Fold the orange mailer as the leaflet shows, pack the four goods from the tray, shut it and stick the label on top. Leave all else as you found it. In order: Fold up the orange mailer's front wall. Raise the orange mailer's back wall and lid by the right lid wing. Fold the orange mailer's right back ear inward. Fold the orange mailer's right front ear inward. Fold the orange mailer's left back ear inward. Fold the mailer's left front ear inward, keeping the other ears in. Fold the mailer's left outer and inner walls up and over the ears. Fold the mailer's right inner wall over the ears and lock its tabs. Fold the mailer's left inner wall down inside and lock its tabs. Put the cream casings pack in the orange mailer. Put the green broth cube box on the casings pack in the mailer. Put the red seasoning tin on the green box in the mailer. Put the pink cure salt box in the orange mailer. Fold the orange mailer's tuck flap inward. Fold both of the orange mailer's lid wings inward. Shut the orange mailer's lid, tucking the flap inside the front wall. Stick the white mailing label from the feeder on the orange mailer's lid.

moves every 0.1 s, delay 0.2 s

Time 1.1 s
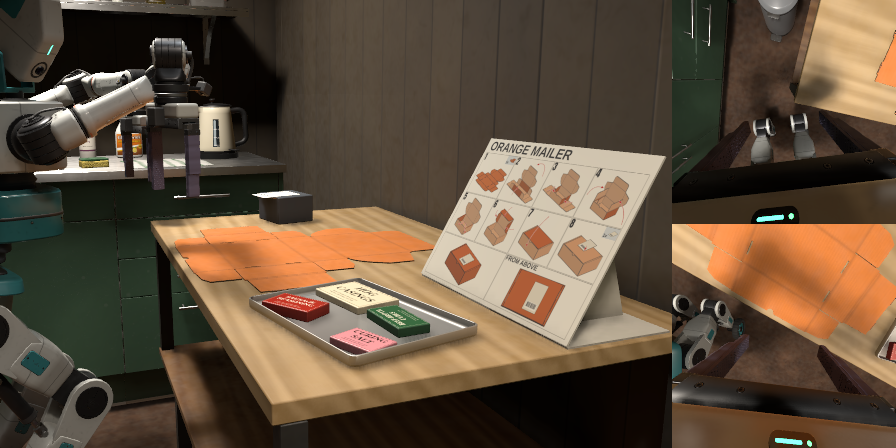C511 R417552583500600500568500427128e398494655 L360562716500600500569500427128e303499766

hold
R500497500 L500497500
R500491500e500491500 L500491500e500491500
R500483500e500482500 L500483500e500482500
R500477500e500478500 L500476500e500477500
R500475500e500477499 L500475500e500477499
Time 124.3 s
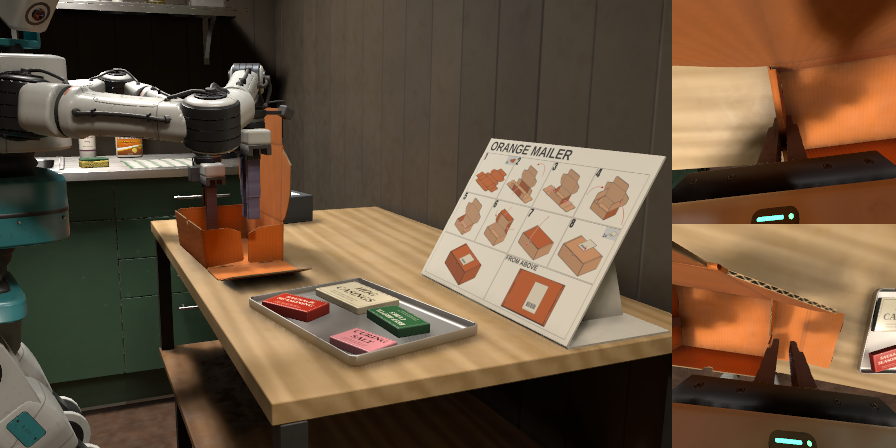C511 R458563574499600502544502410013e451513500 L422586643501600501543500410009e359501678

R523504453502500501500
R523510454502500501500
R522517456502500501500
R518527463502500501500
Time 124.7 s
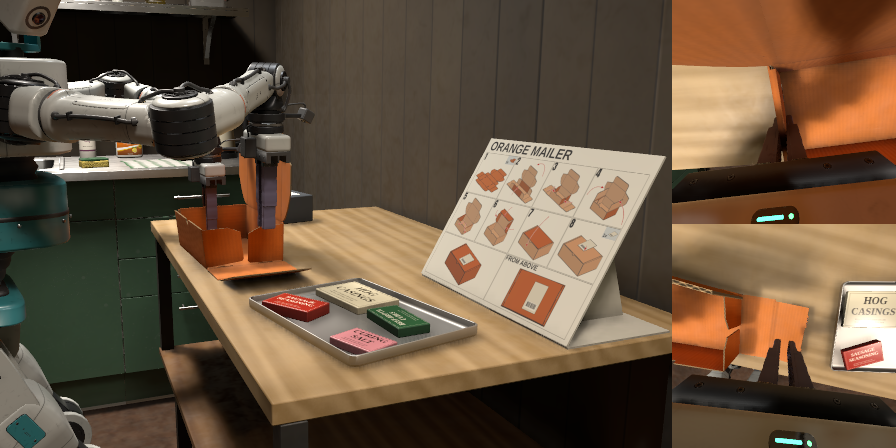C511 R468565554498600506544506410013e444514482 L422586643501600501543500410009e359501678

R513538474502500501500
R507543486502500501500
R502541496502500501500
R498530505502500501500
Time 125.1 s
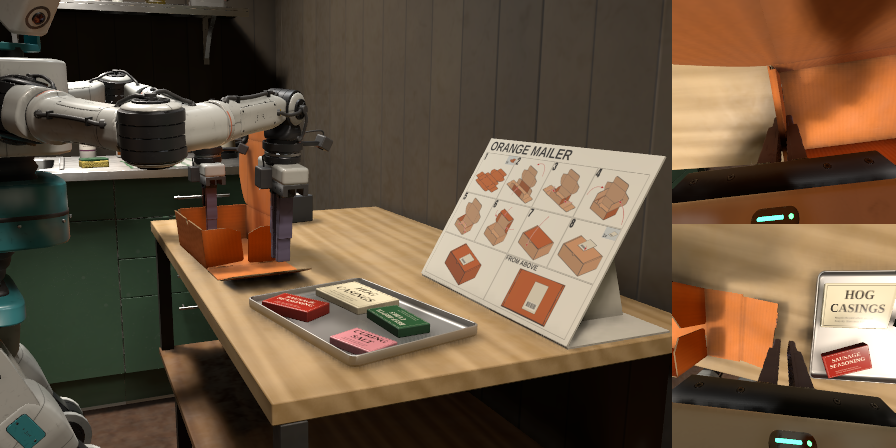C511 R474580542495599509544510411013e437517472 L422586643501600501543500410009e359501678

R495516510502500501500e501501502
R495506510502500500500
R498501506
hold
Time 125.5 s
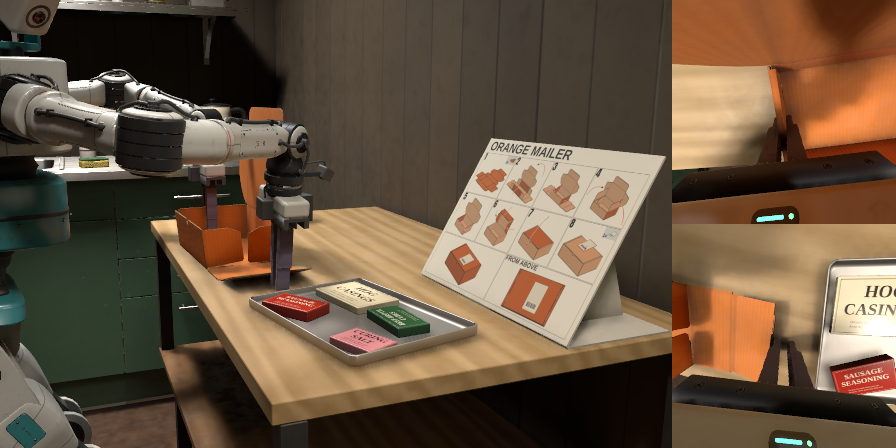C511 R472589545494599512544514411013e437518473 L423586643501600501543500410009e359500678

R500500501
hold
R499497501504500502500
R498491504511500506500
R497488505516500508504
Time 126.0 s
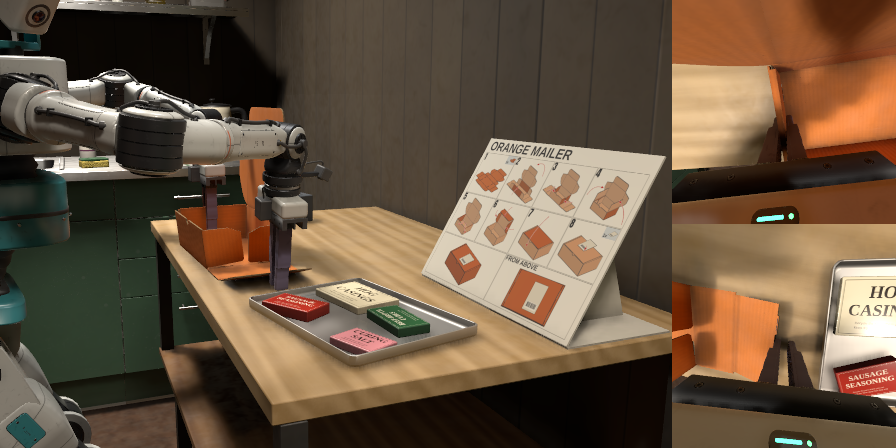C511 R472589546494599513544514411013e437518472 L423586643501600501543500410009e359500678

R497488505517500508500
R497489505517500508519
R497488507518500509500 L500501500
R497488508518500509528
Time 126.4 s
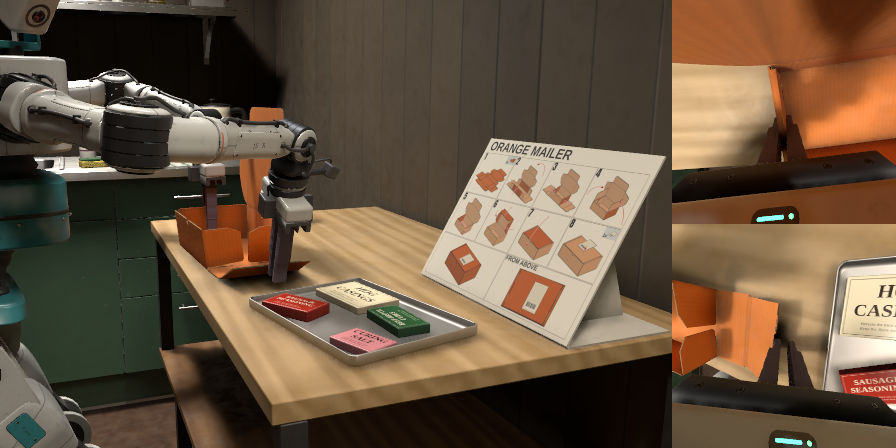C511 R471584547483592535541539417027e433517466 L422586643501600501543500410009e359501678

R497486508517500508500
R496485509517500508531
R495486512517500508500
R493487516517500508512
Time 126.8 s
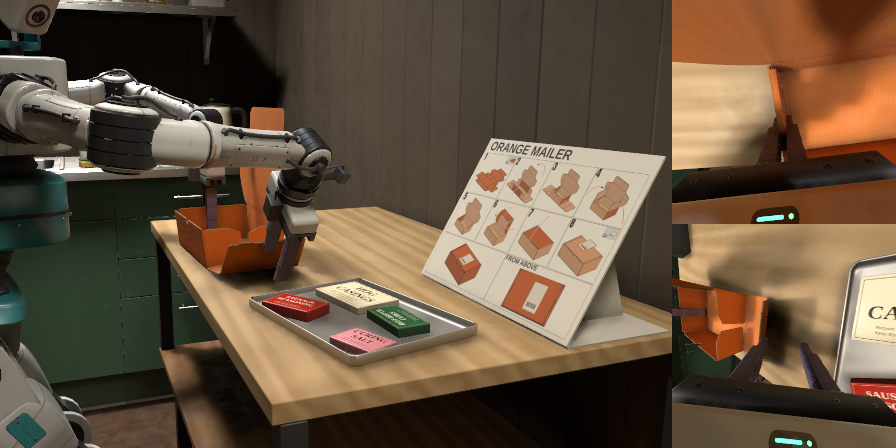C511 R469578551472577558534564431070e431517464 L422586643501600501543500410009e359500678

R490487520517500509500
R487489525516500508500
R485491530515500507500
R484492533513500506491
